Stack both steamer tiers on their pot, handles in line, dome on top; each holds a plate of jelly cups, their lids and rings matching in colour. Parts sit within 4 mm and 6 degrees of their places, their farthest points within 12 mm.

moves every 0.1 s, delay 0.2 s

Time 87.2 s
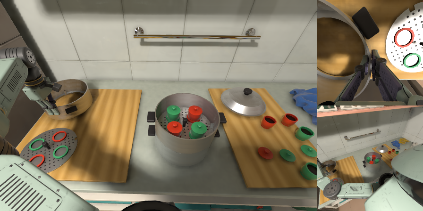C543 R385620370500600500499500400003e417567285

hold
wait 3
R499499500
hold
hold
hold
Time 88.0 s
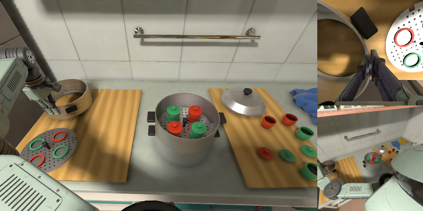C543 R385620370500600500498500400003e417567285

R500491500
R502482499
R514472496500497500500
R527465494502495501500
R538465490502494501500
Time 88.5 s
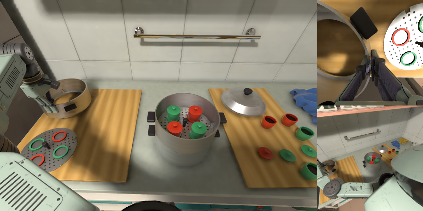C543 R386615369500600498499498400003e417565286

R544472488502493499500
R549476487502492499500
R550477486502492499500
R550478487501492499500
R549478488501492499500
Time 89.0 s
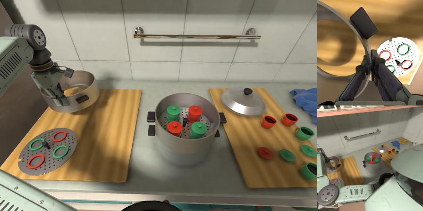C543 R408600363499600499513499401003e415555276

R549478487502493500500
R549477487502493500500
R549477487502492499500
R550478487502492499500
R550478487502492500500
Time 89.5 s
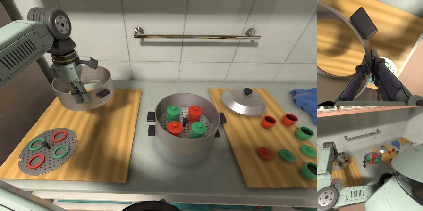C543 R434589356499600499528499404003e417547270

R549477487502492500500
R550477488502492500500e505492505
R549478488502492500500e506493509
R550480487501493500500e507494513
R552482486501492500500e508495516
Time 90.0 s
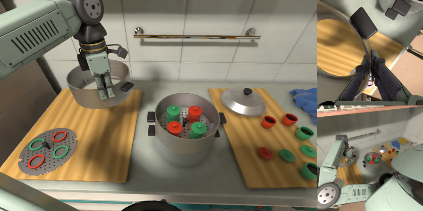C543 R460578349499600500543501410003e421538270

R552487487502492500500e510493516
R552491487502492500500e510496520
R553494486502493500500e512496523
R553497486502493500500e514499528
R552498487502493500500e517502533
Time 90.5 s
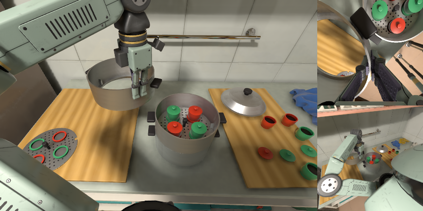C543 R488571341498600500557501418003e426535279

R553498486501492500500e521499533
R553498486501492500500e525496532
R552497486502493501500e529496533
R552497486502493501500e533498536
R551498487502492500500e536501536
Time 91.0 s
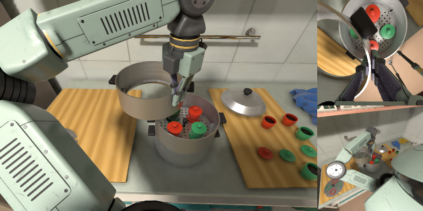C543 R517571333499600500569501427003e436534296

R552500487502492500500e540501534
R547501488502493501500e540503531
R534504490501496501500e530503522
R520507494501498501500
R507505498
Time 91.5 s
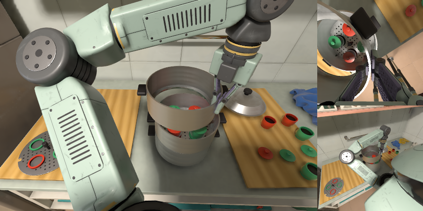C543 R543571326498600501578502438003e456534315

hold
R500498500501500501500
R500498500
R500499500502500502500
R500504500
R501509501502501503500
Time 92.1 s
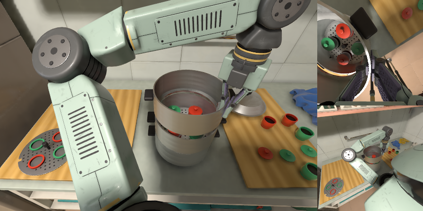C543 R546573325499600501579502439003e460535318

R501511501
R501511500502501502500
R500509500
R500508500500500500520
R500505500
